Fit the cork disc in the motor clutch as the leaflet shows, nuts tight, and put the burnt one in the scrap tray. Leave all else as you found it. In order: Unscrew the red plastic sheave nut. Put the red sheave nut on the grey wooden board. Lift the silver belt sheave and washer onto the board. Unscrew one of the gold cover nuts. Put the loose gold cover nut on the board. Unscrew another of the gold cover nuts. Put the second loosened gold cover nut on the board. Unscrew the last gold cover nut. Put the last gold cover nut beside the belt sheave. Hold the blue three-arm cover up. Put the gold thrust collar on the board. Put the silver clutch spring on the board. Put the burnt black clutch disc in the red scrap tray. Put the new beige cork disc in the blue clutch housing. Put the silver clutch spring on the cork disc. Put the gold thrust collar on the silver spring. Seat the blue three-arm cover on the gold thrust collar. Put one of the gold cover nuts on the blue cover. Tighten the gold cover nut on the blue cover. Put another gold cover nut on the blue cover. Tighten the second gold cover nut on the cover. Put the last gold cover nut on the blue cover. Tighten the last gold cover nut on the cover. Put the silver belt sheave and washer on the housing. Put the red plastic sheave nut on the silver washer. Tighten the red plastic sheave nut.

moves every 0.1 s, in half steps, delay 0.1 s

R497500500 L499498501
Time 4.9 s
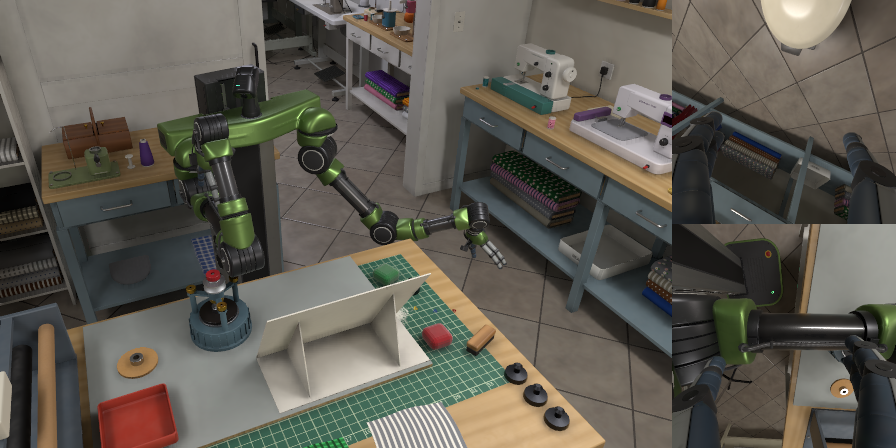C533 R409703603500600500556500417126t500425646i512574647m488574647e435724556 L643817671547588491453533582126t500575645i512426647m488426647e545788683

R497498500 L499496501
R497494500e500496500 L499490501e501492499
R497486503e500488500 L497482500e501484499
R497478503e500480500 L497474500e501476499
R496470501e500474500 L497468500e501468499
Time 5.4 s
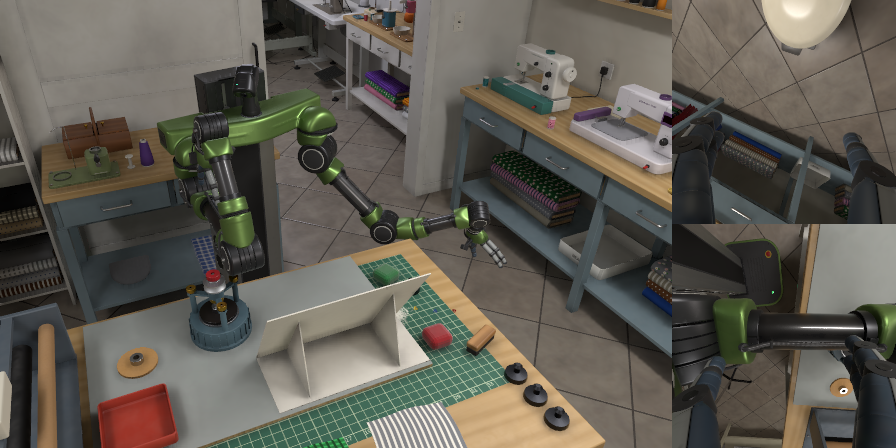C533 R409702603500600500556500417126t500425646i512574647m488574647e435723556 L643815671547588491453533582126t500575645i512426647m488426647e546787684

R497462500e500468500 L499462501e500462500
R497456500e500460500 L499454501e501454499
R496450501e500452500 L499446501e501450499
R496442501e500446500 L497440500e503448497
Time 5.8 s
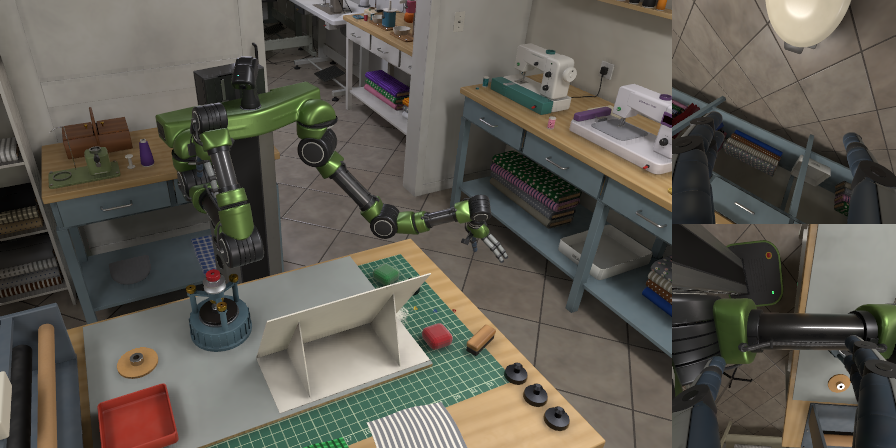C533 R409695603500600500556500417126t500425646i512574647m488574647e435717556 L643808671547588491453533582126t500575645i512426647m488426647e546781684

R496440501e500444500 L497438500e503448497
R499444501e501446501 L497442500e503448497
R499450501e501452501 L499446501e501448499
R497452500e501456501 L499450501e501448499
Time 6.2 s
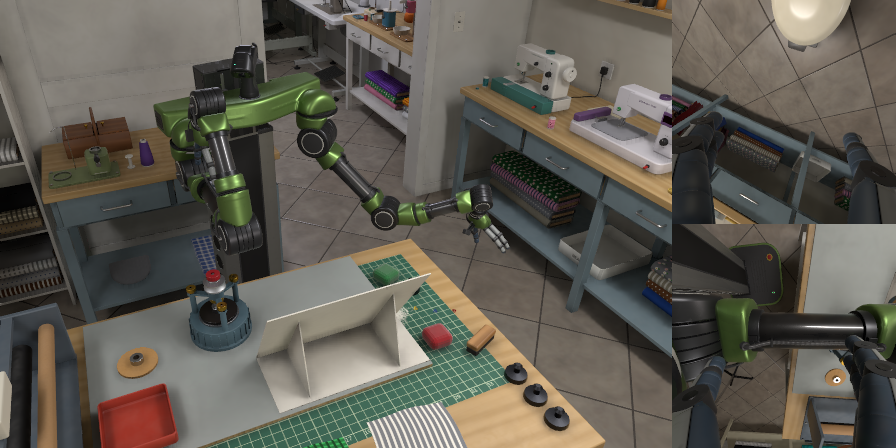C533 R409684603500600500556500417126t500425646i512574647m488574647e435707556 L643797671547588491453533582126t500575645i512426647m488426647e546772683

R496448501e500452500 L499446501e501448499
R496450501e500454500 L497448500e501450499
R496450501e500454500 L497448500e501450499
R496454501e500458500 L497452500e499450499
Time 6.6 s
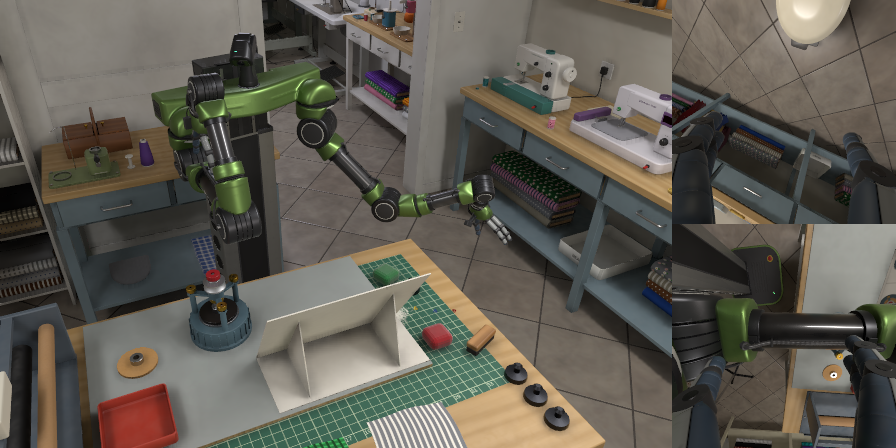C533 R409675603500600500556500417126t500425646i512574647m488574647e435697556 L643788671547588491453533582126t500575645i512426647m488426647e546763683

R497450500e500454500 L497448500e500448500
R499448501e501452501 L497446500e501448499
R497448503e501452501 L499446501e501450499
R496454501e500458500 L499452501e501452499
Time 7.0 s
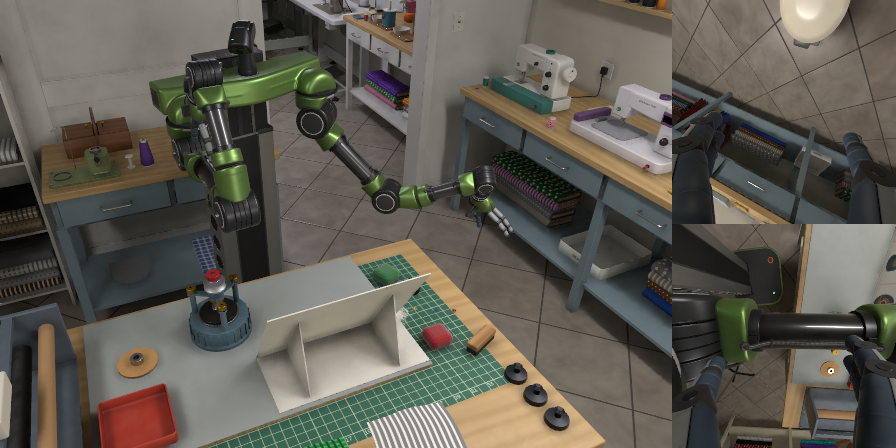C533 R409666603500600500556500417126t500425646i512574647m488574647e435689556 L643779671547588491453533582126t500575645i512426647m488426647e546754683

R496456501e500460500 L499454501e500452500
R497452500e500456500 L497450500e501450499
R497450500e500454500 L496446501e501450499
R496450501e500454500 L496446501e501450499
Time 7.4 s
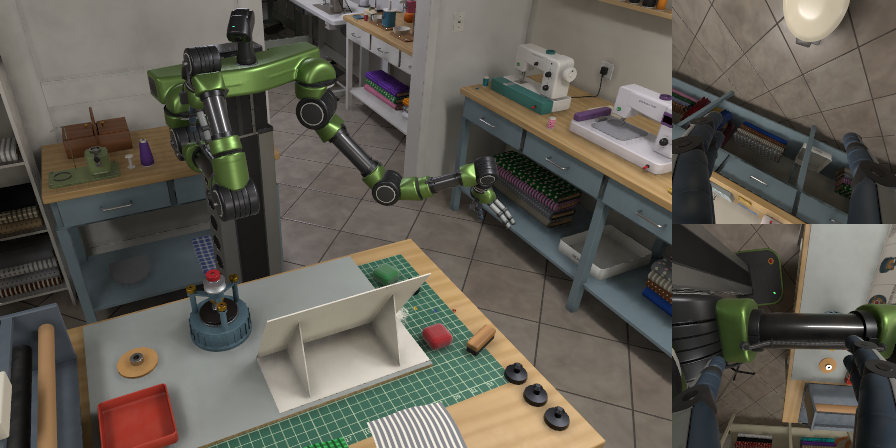C533 R409658603500600500556500417126t500425646i512574647m488574647e435680556 L643771671547588491453533582126t500575645i512426647m488426647e546745683

R496452501e500456500 L499450501e501450499
R496452501e500456500 L499450501e501450499
R496452501e501456501 L497450500e501450499
R496452501e501456501 L497450500e500450497
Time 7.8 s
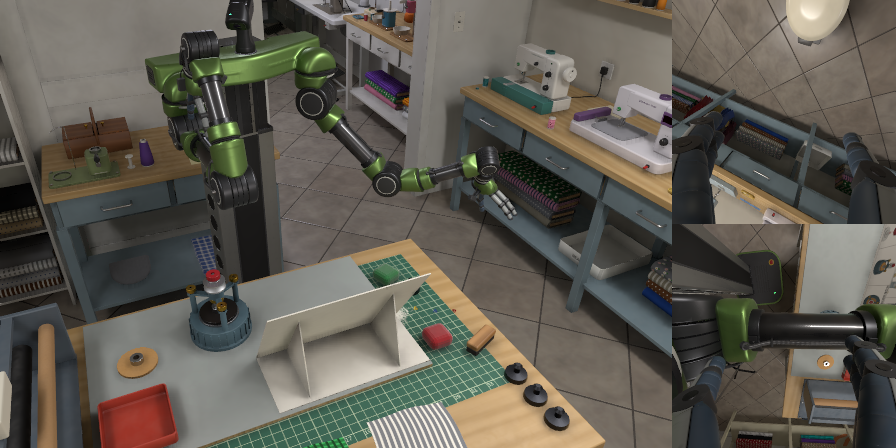C533 R409649603500600500556500417126t500425646i512574647m488574647e435671556 L643762671547588491453533582126t500575645i512426647m488426647e546737683

R496452501e501456501 L497450500e499450499
R496450501e501454501 L497448500e501448499
R497450503e501456501 L496448501e501448499
R497450503e501454501 L497446503e501448499
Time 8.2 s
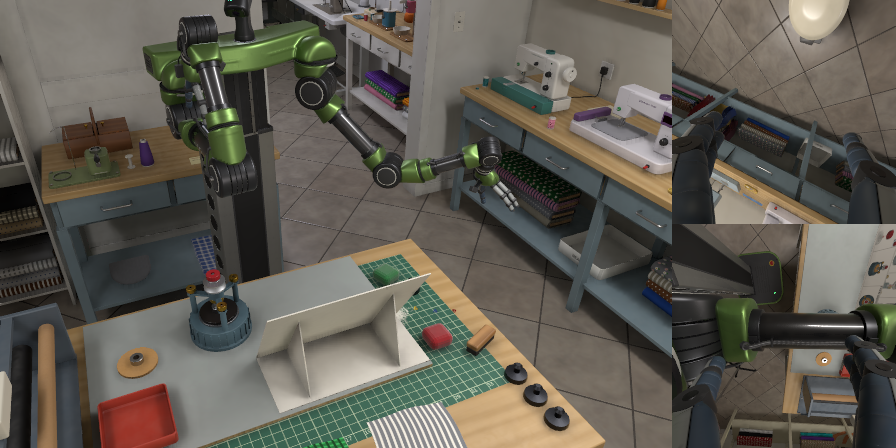C533 R409640603500600500556500417126t500425646i512574647m488574647e435662556 L643753671547588491453533582126t500575645i512426647m488426647e546728683

R497452500e501456501 L499448501e501450499
R497452500e500456500 L499448501e501450499
R496450501e500454500 L497448500e501450499
R496452501e500456500 L497450500e500450497
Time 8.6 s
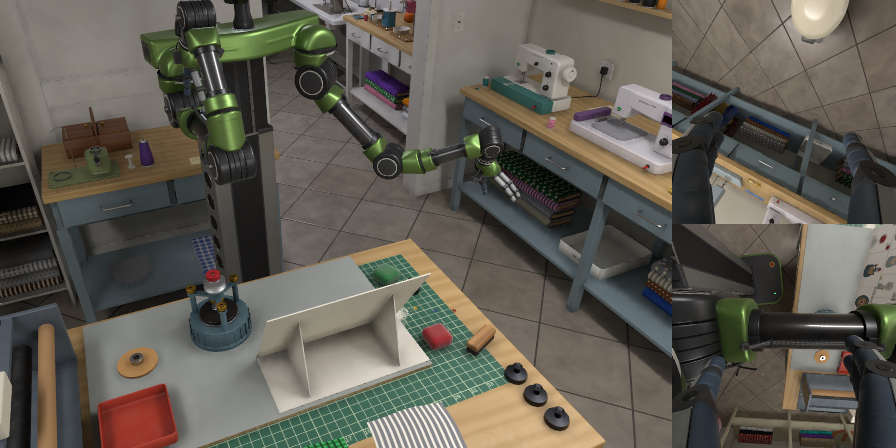C533 R409631603500600500556500417126t500425646i512574647m488574647e436654556 L643744671547588491453533582126t500575645i512426647m488426647e546719683

R496454501e500458500 L497452500e500450497
R496452501e500456500 L496450501e501450499
R496450501e500454500 L496448501e501450499
R496452501e501456501 L496450501e501450499
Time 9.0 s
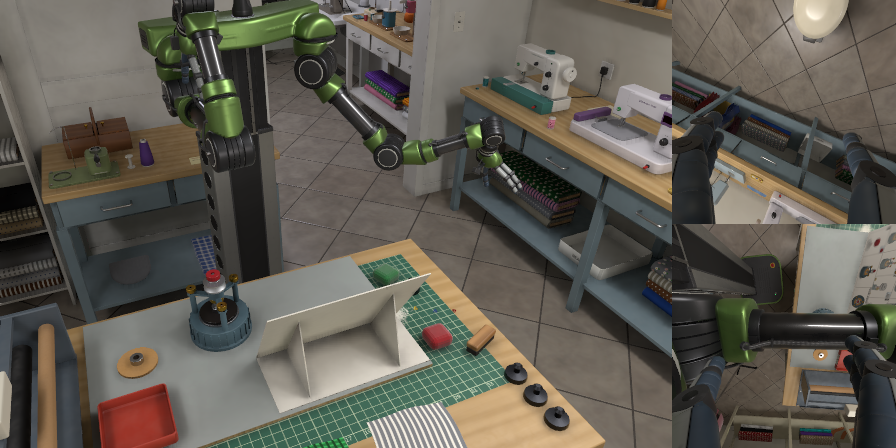C533 R409623603500600500556500417126t500425646i512574647m488574647e435645556 L643736671547588491453533582126t500575645i512426647m488426647e546710683

R496450501e501456501 L499450501e501450499
R496452501e501456501 L499448501e501450499
R496452501e501456501 L499450501e501450499
R496454501e501458501 L497450500e501450499
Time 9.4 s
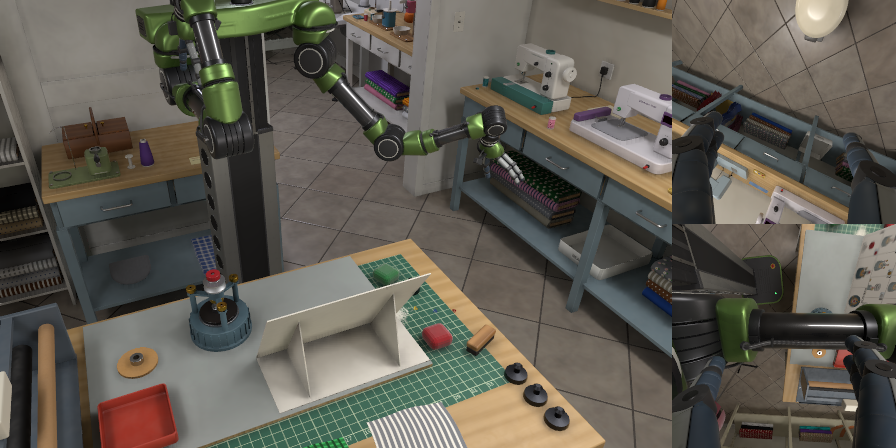C533 R409614603500600500556500417126t500425646i512574647m488574647e435636556 L643727671547588491453533582126t500575645i512426647m488426647e546701683

R496456501e501460501 L497454500e500450497
R496460501e501464501 L497458500e499452499
R496466501e501470501 L496464501e499458499
R496474501e501478501 L496472501e499468499
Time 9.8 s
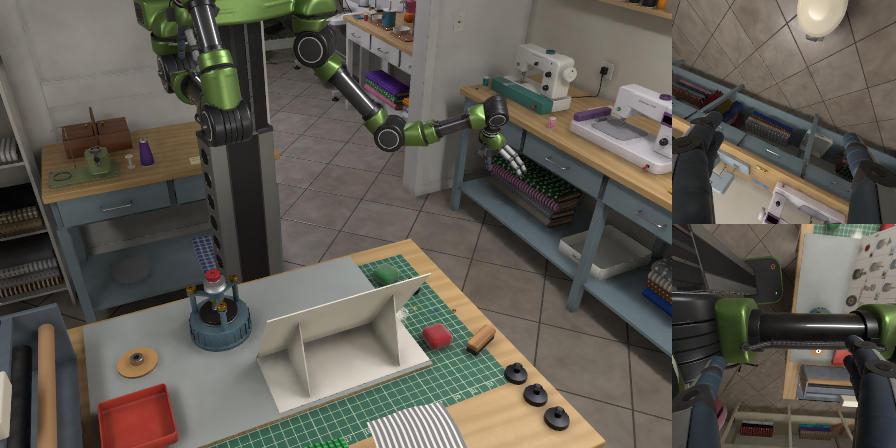C533 R409606603500600500556500417126t500426646i512574647m488574647e435628556 L643719671547588491453533582126t500575645i512426647m488426647e546693683

R496482501 L496480501e501480499
Le501488499
hold
hold
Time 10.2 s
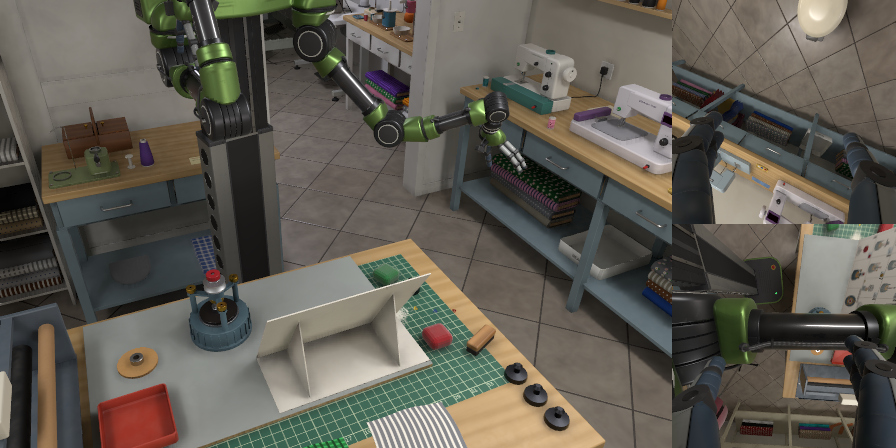C533 R409603603500600500556500417126t500425646i512574647m488574647e435625556 L643717671547588491453533582126t500575645i512426647m488426647e545689684

L499496501
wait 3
R497490503e501494501 L497486500e501490499
R496474501e501480501 L497472500e501474499
R496460501e501464501 L497456500e501458499
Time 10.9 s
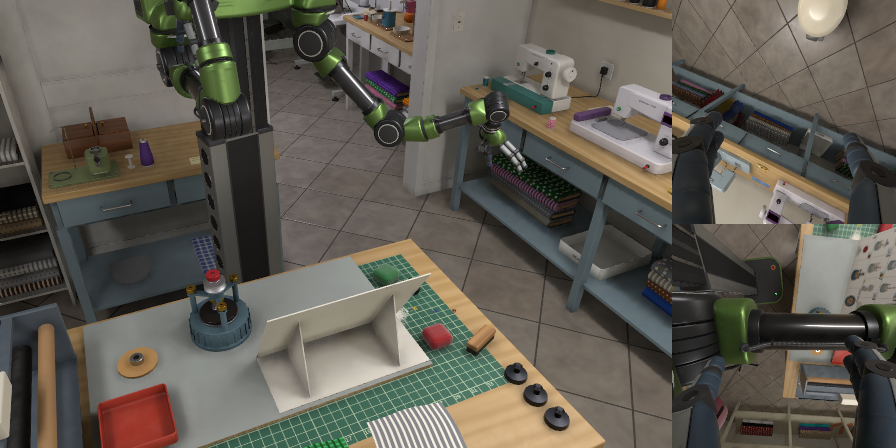C533 R409603603500600500556500417126t500425646i512574647m488574647e435624556 L643716671547588491453533582126t500575645i512426647m488426647e545688684

R496454501e500460500 L496452501e501452499
R496462501e501468501 L496460501e501460499
R496478501 L496476501e501476499
hold
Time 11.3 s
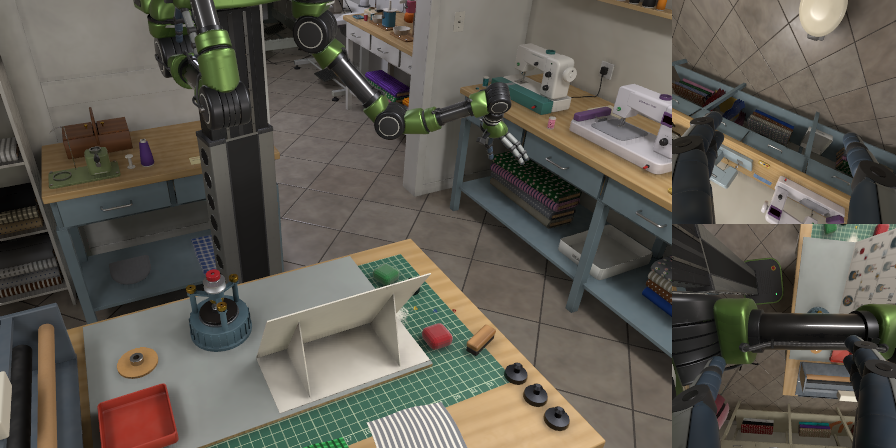C533 R409596603500600500556500417126t500425646i512574647m488574647e435617556 L643709671547588491453533582126t500575645i512426647m488426647e545681684

hold
hold
R496500501 L497498500
hold
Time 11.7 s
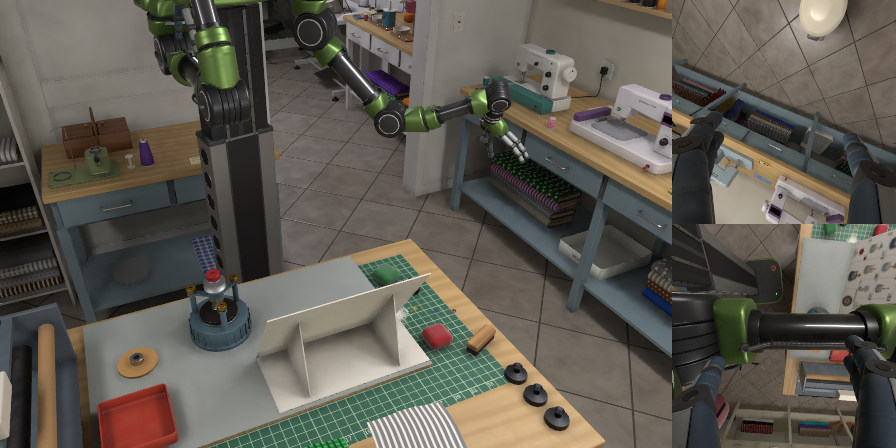C533 R409595603500600500556500417126t500425645i512574647m488574647e435616556 L643708671547588491453533582126t500575645i512426647m488426647e545680684

hold
hold
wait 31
R496498501503500500500t500501500i500499500m500499500
R499494496511500503500t500509500i500491500m500491500
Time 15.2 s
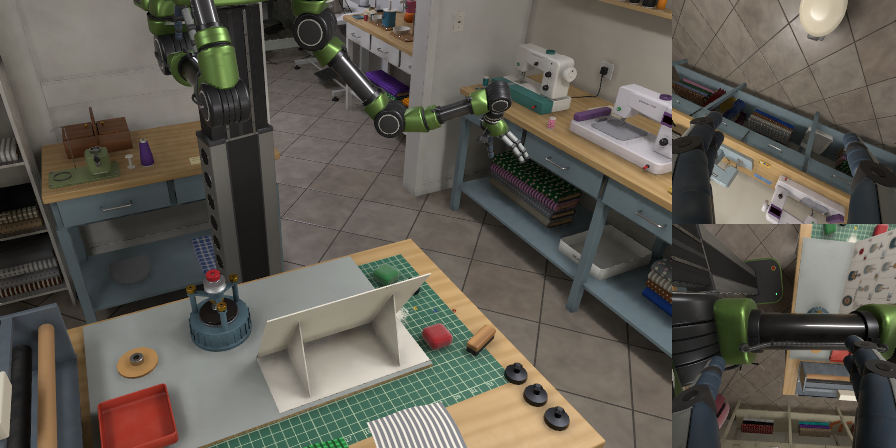C533 R409595603500600500556500417126t500425646i512574647m488574647e435616556 L643708671547588491453533582126t500575645i512426647m488426647e545680684

R499490490522500507500t500512500i500488500m500488500
R502486485532500508500t500511499i500489499m500489499
R502484482539500510500t500510499i500490499m500490499
R504482480542500510500t500511500i500489500m500489500
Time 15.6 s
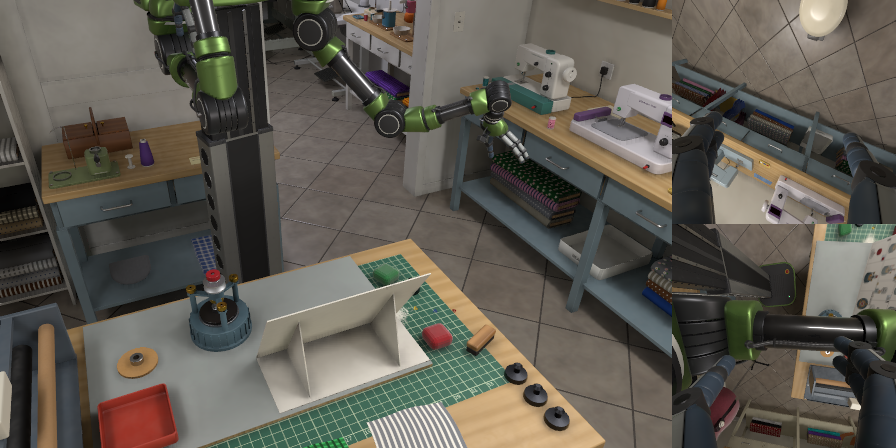C533 R409593602495599515555515418105t500438645i512560647m488560647e433620555 L643708671547588491453533582126t500575645i512426647m488426647e545680684

R505482479544502509500t500512500i500488500m500488500
R505484476544502509500t500512500i500488500m500488500
R505484473545502507500t500512500i500488500m500488500
R505484470544502506500t500512500i500488500m500488500
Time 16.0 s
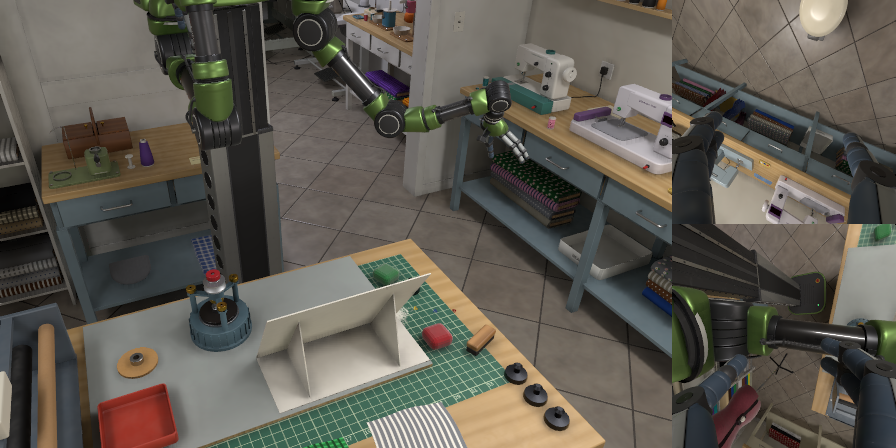C533 R411590598489591541553540425077t500452645i512546646m488546646e429630555 L643708671547588491453533582126t500575645i512426647m488426647e545680684

R507486469544504506500t500512500i500488500m500488500
R507488466544506506500t500501500i500499500m500499500
R507488463544506503500t500510498i500492499m500492499
R504488461544506503500t500504500i500497500m500497500
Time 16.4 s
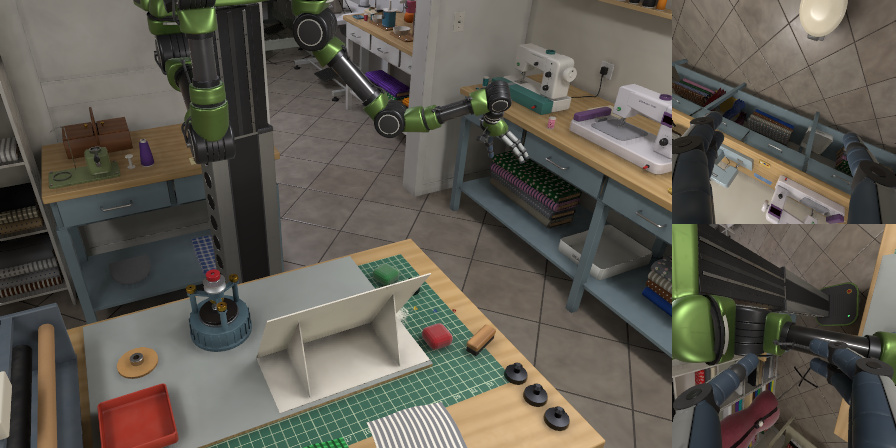C533 R413587593487575565549561438057t500462645i512536647m488536647e425640556 L643708671547588491453533582126t500575645i512426647m488426647e545680684

R504490461544506503500t500505500i500495500m500495500
R505492458544508503500t500508499i500493499m500493499
R505494455542510502500t500521494i500483496m500483496
R505494452544510500500t500504500i500496500m500496500
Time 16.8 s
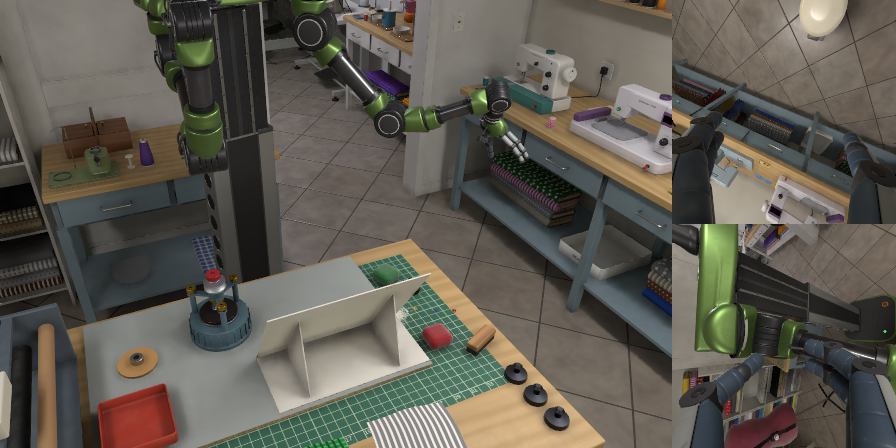C533 R415584586489554583545577455039t500472644i512529646m488529646e420648557 L643708671547588491453533582126t500575645i512426647m488426647e545680684

R505496449543510499500t500492502i500505501m500505501
R504498448543512499500i500509502m500509502
R502500446543514499500
R501502445543514499500
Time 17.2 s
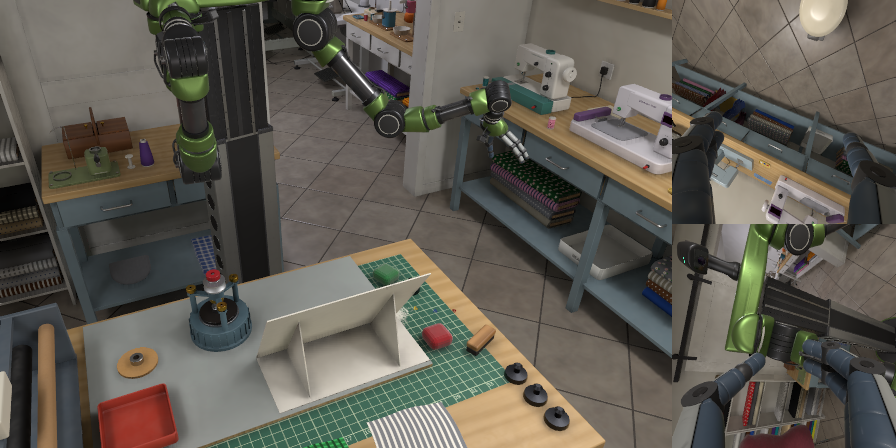C533 R416583576495530595542587475042t500470645i512529646m488529646e415656559 L643708671547588491453533582126t500575645i512426647m488426647e545680684

R501504442543514499500
R500508441541516497500
R497510438541516497500
R496512436541518497500
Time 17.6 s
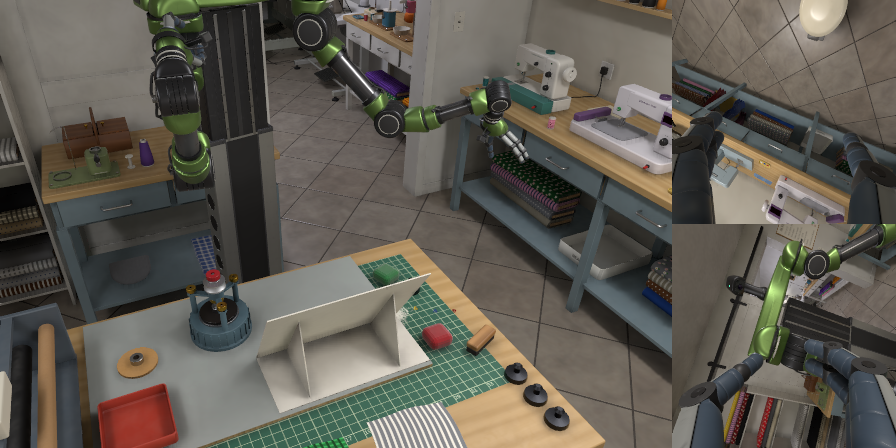C533 R417583565504504600541591495045t500468645i512530646m488530646e410663562 L643708671547588491453533582126t500575645i512426647m488426647e545680684

R494512435541518497500
R494516435540520499500
R491518435538520497500
R489522432538520497500
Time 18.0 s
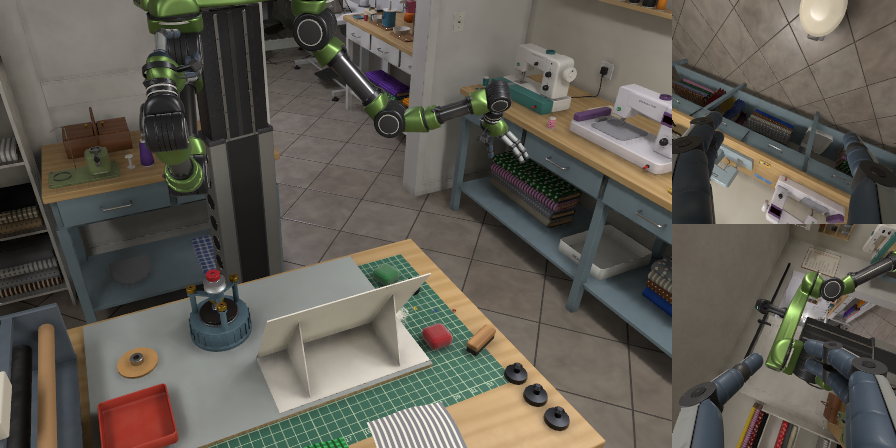C533 R417585553516479596543590513045t500468645i512530646m488530646e405669566 L643708671547588491453533582126t500575645i512426647m488426647e545680684

R487522430540522496500
R484526430538522497500
R483530429538522497500
R480532428538524497500
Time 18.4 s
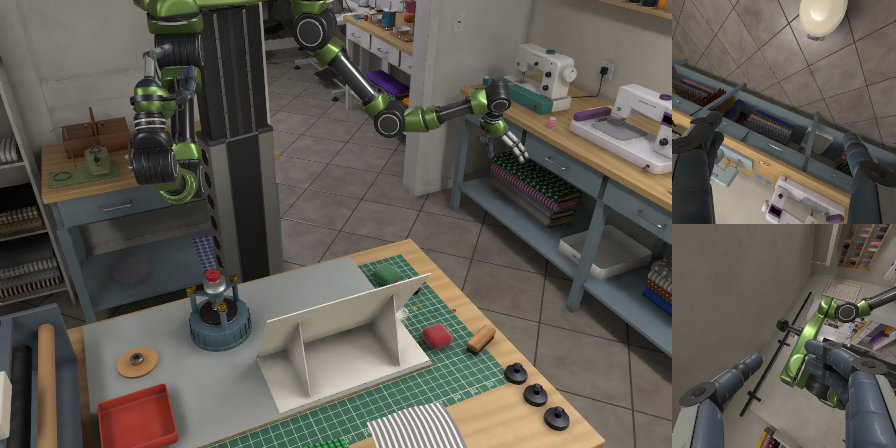C533 R416589540528456585547584528045t500468645i512530646m488530646e400674570 L643708671547588491453533582126t500575645i512426647m488426647e545680684

R479534427538524497500
R475538428537524499500
R473542430537524499500
R470546429537526499500
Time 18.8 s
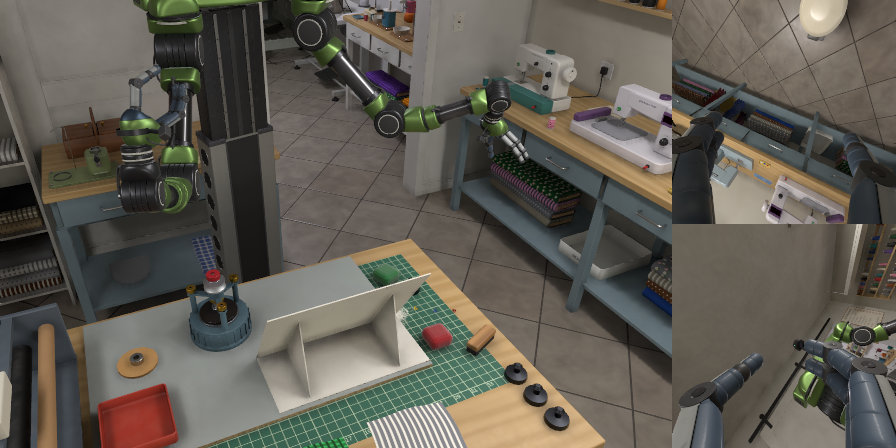C533 R413595526539437568552575540045t500468645i512530646m488530646e396678573 L643708671547588491453533582126t500575645i512426647m488426647e545680684

R470550429537526499500
R466552431537526499500
R465556432537526499500
R460560433535526500500
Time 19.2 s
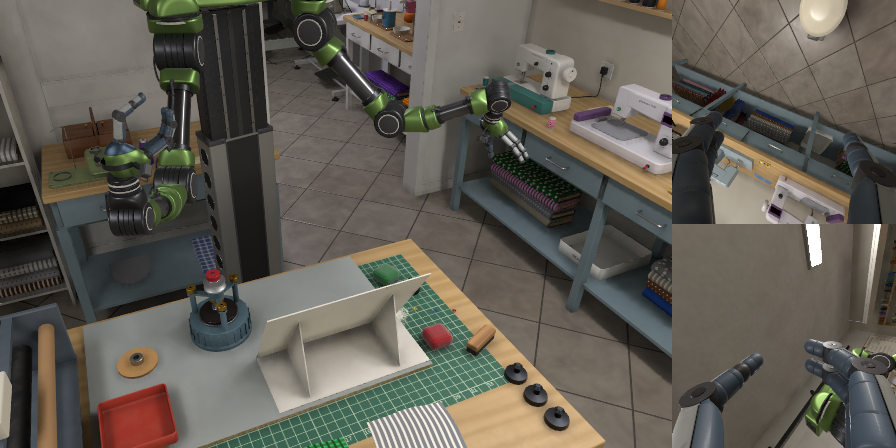C533 R408604512547424545560565547045t500468645i512530646m488530646e392682578 L643708671547588491453533582126t500575645i512426647m488426647e545680684

R459564435537526501500
R457568436537528501500
R454572439537528501500
R451578441537526501500
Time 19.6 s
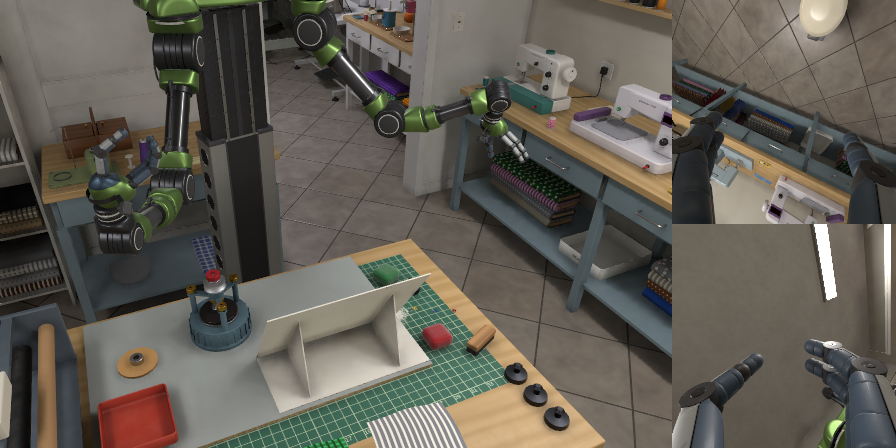C533 R401616499554418518567555550045t500468645i512530646m488530646e389686582 L643708671547588491453533582126t500575645i512426647m488426647e545680684

R451582444537526501500
R450586448537526501500
R447590451537526501500
R445594455537526504500
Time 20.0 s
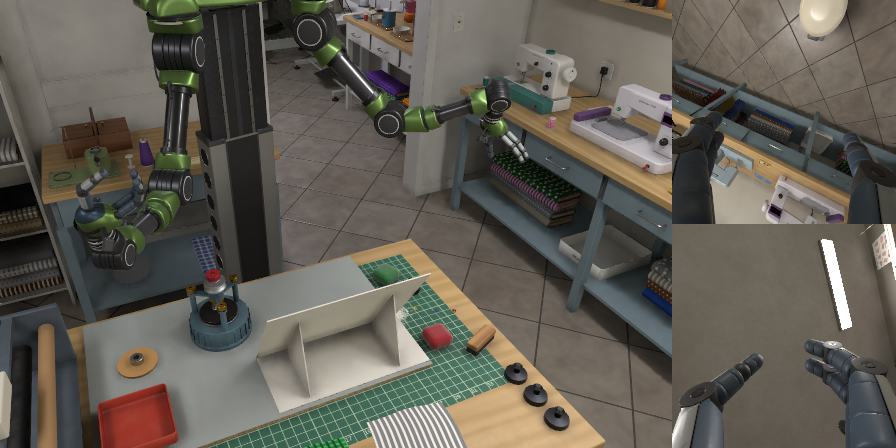C533 R393631487555417490575544549045t500468645i512530646m488530646e386689587 L643708671547588491453533582126t500575645i512426647m488426647e545680684

R448594461535524503500
R456578470530520503500
R467558479521514502500
R482532489
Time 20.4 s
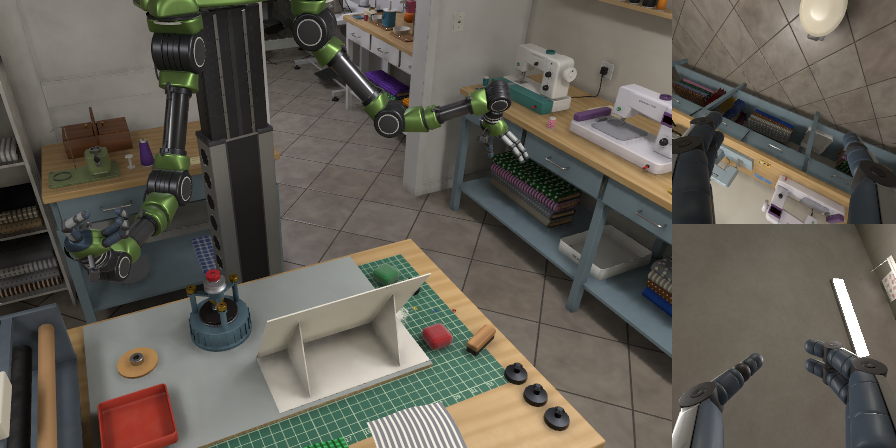C533 R384647480554423466581536547045t500468645i512530646m488530646e383692592 L643708671547588491453533582126t500575645i512426647m488426647e545680684

R492512497506504500500
hold
hold
hold
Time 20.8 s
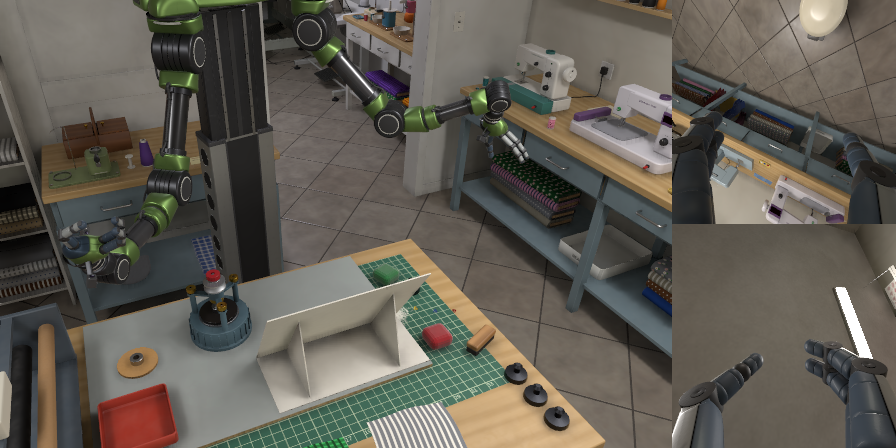C533 R383650478554425462582535546045t500468645i512530646m488530646e383693593 L643708671547588491453533582126t500575645i512426647m488426647e545680683

hold
hold
R496498504
R496496504
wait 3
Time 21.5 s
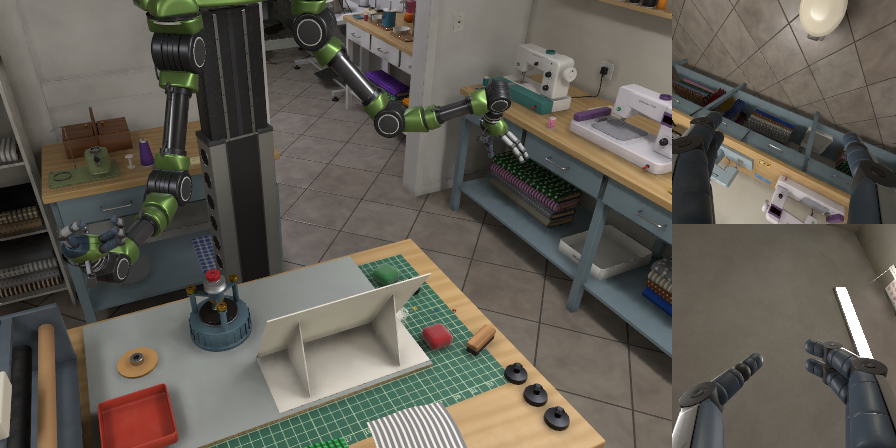C533 R382650479554425462582535546045t500468645i512530646m488530646e383693593 L643708671547588491453533582126t500575645i512426647m488426647e545680683

hold
R500502500
R500508497504502502500
R502516490513506505500
R501526483521512508500
R501538477526516511500
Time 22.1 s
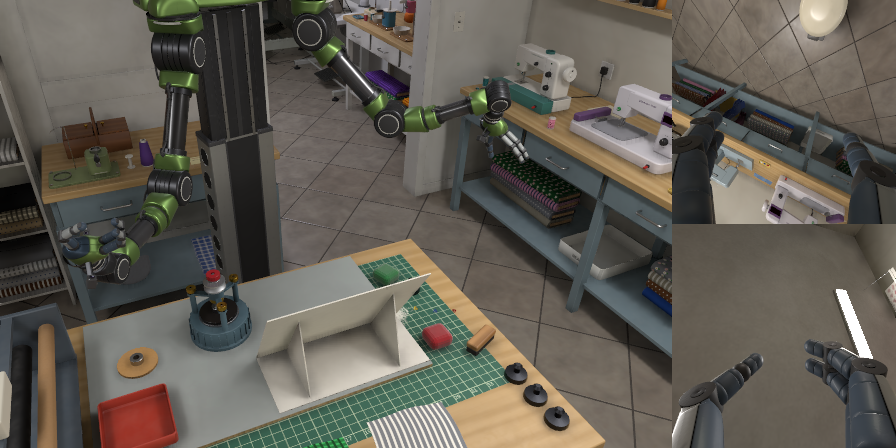C533 R383651478554426459582534546045t500468645i512530646m488530646e383693594 L643708671547588491453533582126t500575645i512426647m488426647e545680683

R502554473533520516500
R502566473540522520500
R501582472549524523500
R497594476554526526500
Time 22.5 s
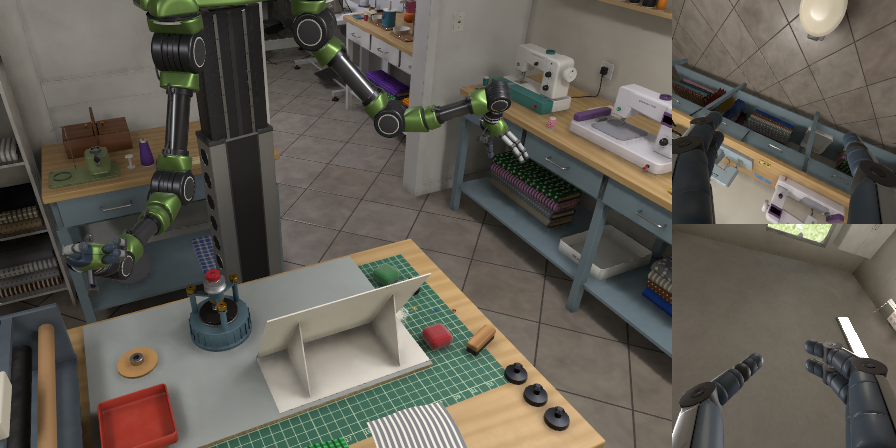C533 R384661472554441440584534543045t500468645i512530646m488530646e384696598 L643708671547588491453533582126t500575645i512426647m488426647e545680684

R492606483558526531500
R486612491561526536500
R477614499565526541500
R467614509568524541500
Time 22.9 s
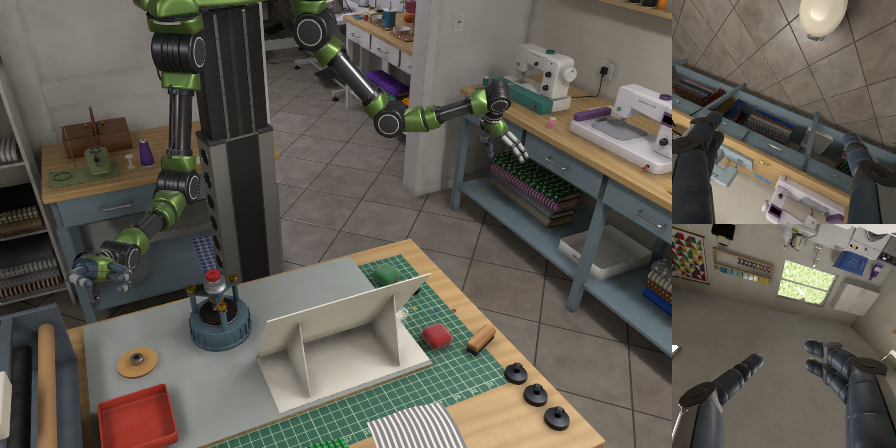C533 R383680468551477417584535541045t500468645i512530646m488530646e385699606 L643708671547588491453533582126t500575645i512426647m488426647e545680683

R460608521569520542500
R449600533570518544500
R442588546570514544500
R435576557572512543500
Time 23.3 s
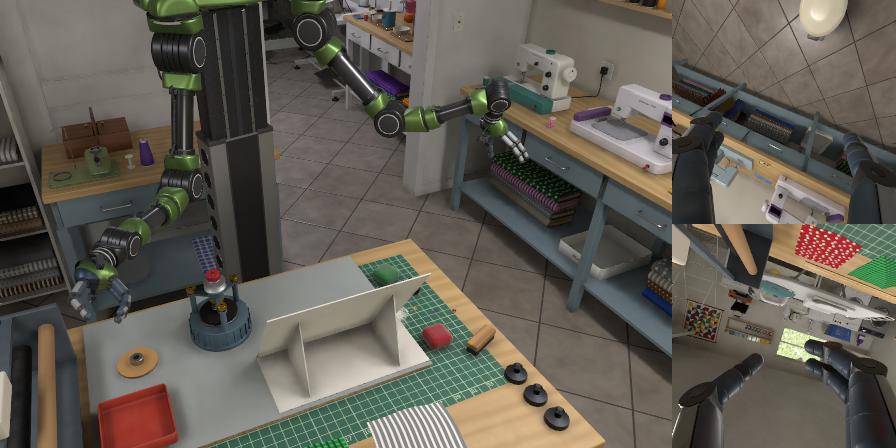C533 R376701470538526411580539546045t500468645i512530646m488530646e386701612 L643708671547588491453533582126t500575645i512426647m488426647e545680683

R435566571571510538500
R439556584569506537500
R442546594568502532500
R449534601567498528500
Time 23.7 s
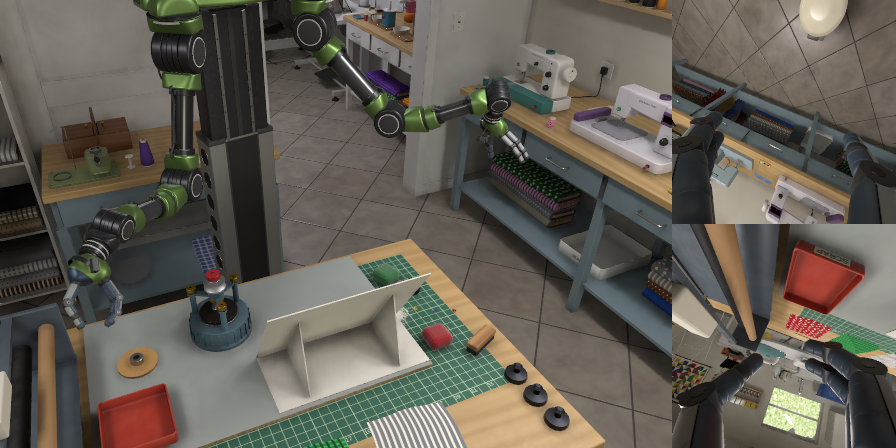C533 R364715482521568430573537558045t500468645i512530646m488530646e385701613 L643708671547588491453533582126t500575645i512426647m488426647e545680683

R455524604564496525500
R462514606560496521500
R469508602553494516500
R475502597549494512500
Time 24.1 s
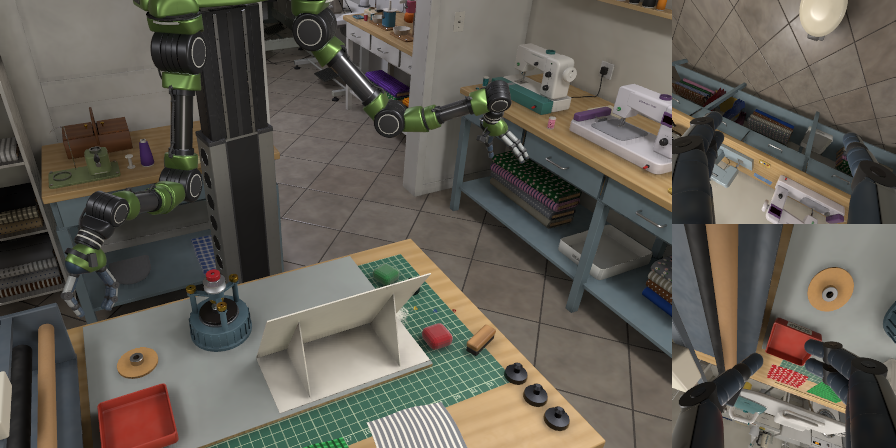C533 R356721501508592462567524571045t500468645i512530646m488530646e385701613 L643708671547588491453533582126t500575645i512426647m488426647e545680683

R481498588544494509500
R486494576538494506500
R489492562531494504500
R492492548524494502500
